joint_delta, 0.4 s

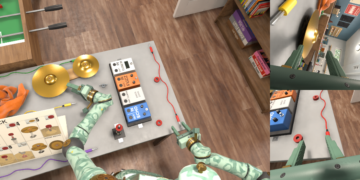R joints 41 44 -79 127 12 -65 -101, 419 -64 73, 69 44 -57, 54 -84 0, 50. L joints 34 37 -41 75 7 -114 51, 521 534 72, 25 94 -21, 4 21 98, 56. Torso joints 336. Base. Camera 117 215 1204, 38 -2 -93, 17 -98 8

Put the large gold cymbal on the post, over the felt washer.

L529508467404475600497500 B500500500
